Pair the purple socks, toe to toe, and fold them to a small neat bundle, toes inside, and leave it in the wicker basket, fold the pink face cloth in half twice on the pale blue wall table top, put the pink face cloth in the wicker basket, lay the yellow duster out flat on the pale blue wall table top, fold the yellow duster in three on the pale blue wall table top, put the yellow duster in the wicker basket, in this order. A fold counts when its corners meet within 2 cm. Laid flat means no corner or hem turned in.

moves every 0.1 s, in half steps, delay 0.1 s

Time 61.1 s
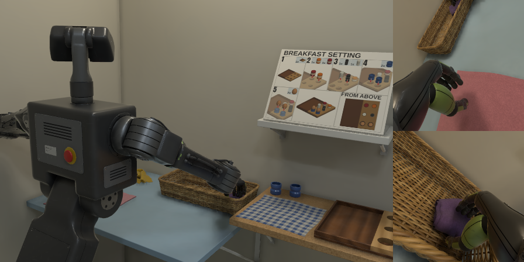C515 R544677639511598518549478585057t515511624i521582626m504583625r487583622l472585609e524614535 L406665650500600500402500479030t515475624i521431625m504431625r487430622l473428609e321594608

R500494497
R501494499
hold
R500496497
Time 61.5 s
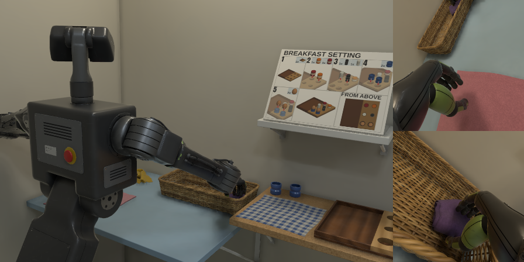C515 R544676639511598519549478585057t515511624i521582626m504583625r487583622l472585609e524614535 L406665650500600500402500479030t515475624i521431625m504431625r487430622l473428609e321594608

R500494497
R501482499
R501466499
R501448496
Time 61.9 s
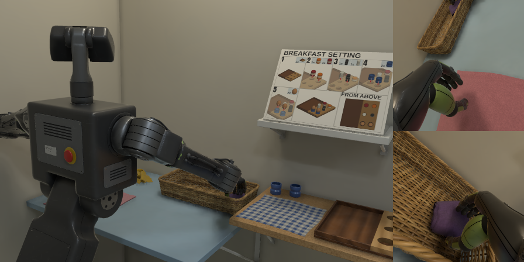C515 R544674639511598518549478585057t515511624i521582626m504583625r487583622l472585609e525613535 L406665650500600500402500479030t515475624i521431625m504431625r487430622l473428609e321594608

R500434494e524468495
R495428493499498501500
R488430489
R469440477494492503500
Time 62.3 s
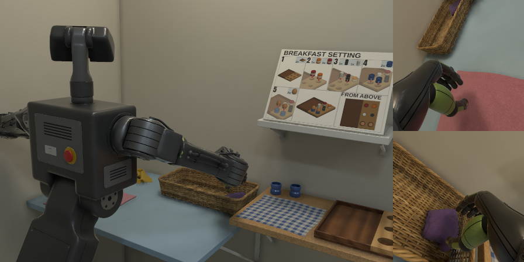C515 R543660639511598518548479585057t515511624i521582626m504583625r487583622l472585609e530607533 L406665650500600500402500479030t515475624i521431625m504431625r487430622l473428609e321594608

R450454465492488503500
R433474455489484503500
R418492447486480506500
R410504445485478508500e511496483
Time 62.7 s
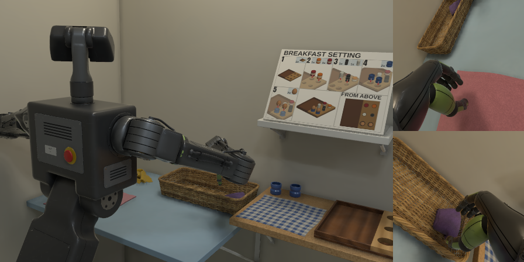C515 R531652631507599513540486590057t515511624i521582626m504583625r487583622l472585609e534604528 L406665650501600500402500479030t515475624i521431625m504431625r487430622l473428609e321594608

R410508445485480505500e508496488
R410508445487480505500e504500493 L503498500500498500500
R408510446489480506500 L507498501500494500500
R407512450490480505500 L510498504500490500500
